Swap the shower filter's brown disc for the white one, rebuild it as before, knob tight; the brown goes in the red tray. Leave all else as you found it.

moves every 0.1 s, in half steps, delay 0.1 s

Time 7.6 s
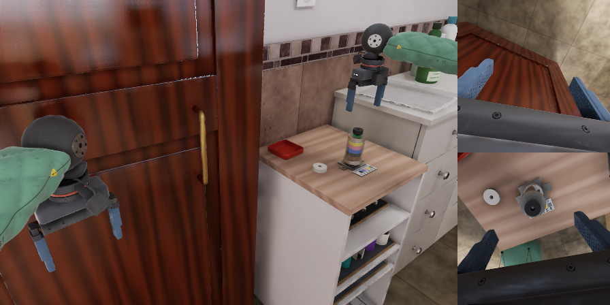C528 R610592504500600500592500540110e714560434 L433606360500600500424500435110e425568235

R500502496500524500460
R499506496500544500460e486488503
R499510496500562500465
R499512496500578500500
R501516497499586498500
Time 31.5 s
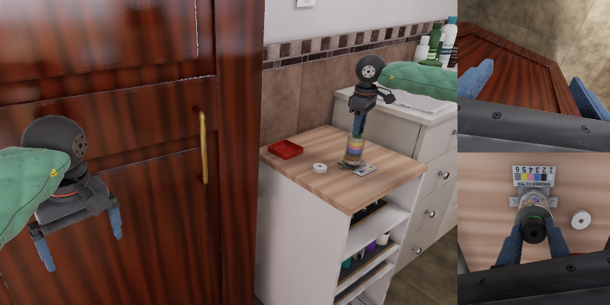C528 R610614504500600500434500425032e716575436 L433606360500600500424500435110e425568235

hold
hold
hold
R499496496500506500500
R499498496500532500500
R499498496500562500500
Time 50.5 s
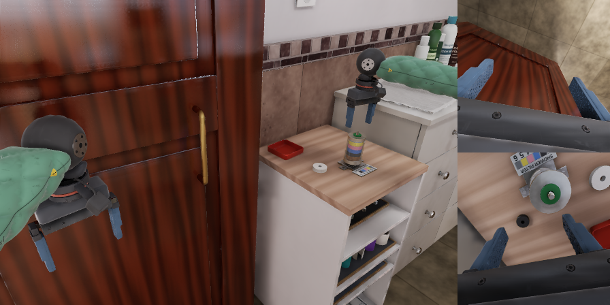C528 R612610511500600500407500463079e714573437 L433606360500600500424500435110e425568235

R488530459500508500500
R494556479
R498564490
R499556496
R501540497
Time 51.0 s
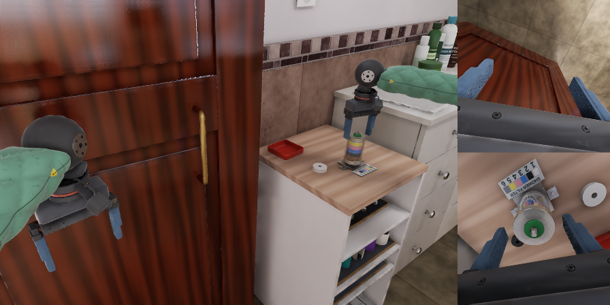C528 R610621504500600500405500468079e717577436 L433606360500600500424500435110e425568235

R499520496
hold
hold
hold
R501496497
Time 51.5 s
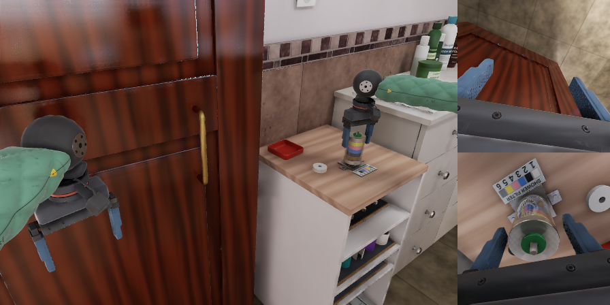C528 R610626504500600500405500468079e717578436 L433606360500600500424500435110e425568235

R501496497500500500475
hold
hold
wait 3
R499494498500500500496
R499482498
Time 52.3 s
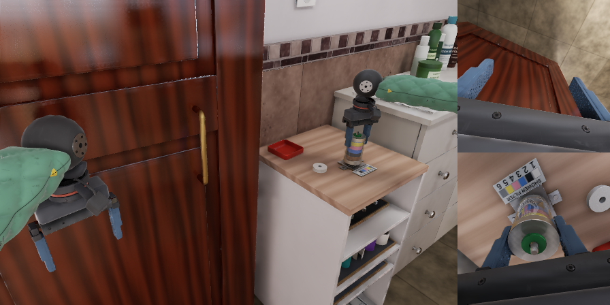C528 R610626504500600500405500468058e717578436 L433606360500600500424500435110e425568235

R501466497e483484507
R500446496e484474504
R499430496e481474506
R499422498
R499420498
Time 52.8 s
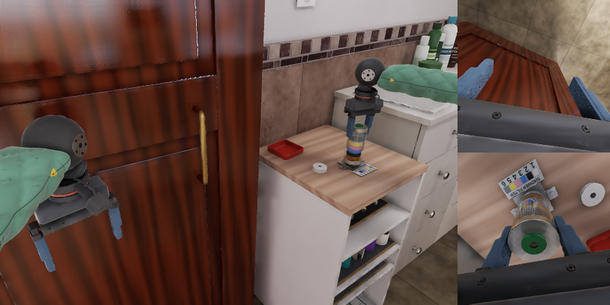C528 R610613504500600500405500468057e716574436 L433606360500600500424500435110e425568235

R501422497
R499424496
R501440497
R501454497
R499474498e484482504
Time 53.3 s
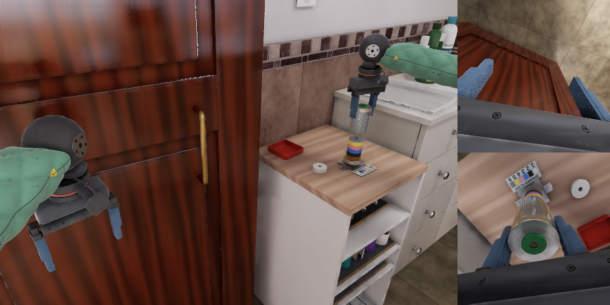C528 R610597504500600500405500468057e714570436 L433606360500600500424500435110e425568235

R499488496e483486507
hold
hold
hold
hold
R512496504500502500500
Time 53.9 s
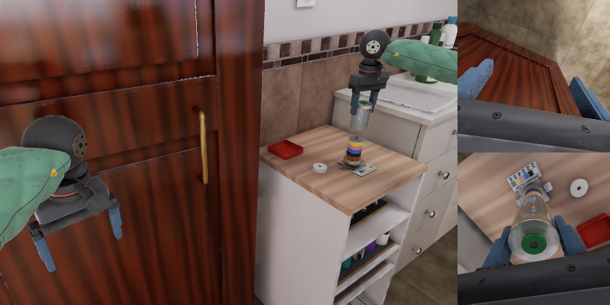C528 R610596504500600500405500468057e713569436 L433606360500600500424500435110e425568235

R529496514500506500500
R556498532500510500500
R576500545500514500500
R587504551500518500500e517514493
R585508550502518499500e513510495
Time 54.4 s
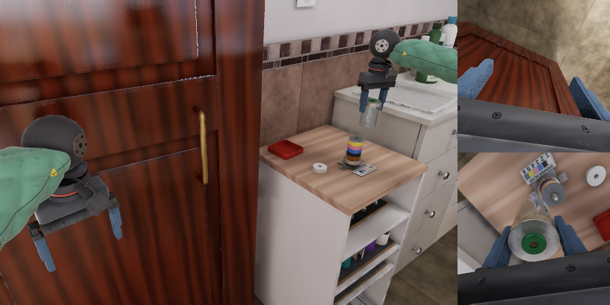C528 R622597512500600499403500476057e717572435 L433606360500600500424500435110e425568235

R566524541502514499500e511512496
R542546524502508499500
R522576511
R510596503500502500500
R502606499
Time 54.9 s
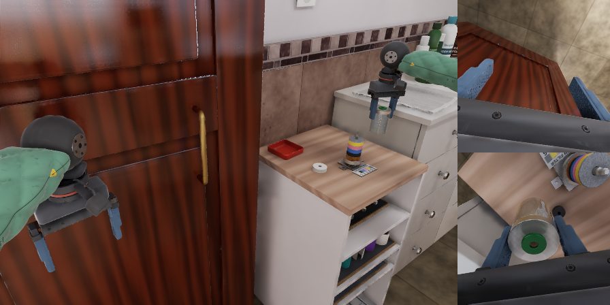C528 R635613520500600500401500485057e724579432 L433606360500600500424500435110e425568235

R499600496e503522501
R500582496e499514503
R500552496e495508504
R499532496e491502506
R499518496e487500510
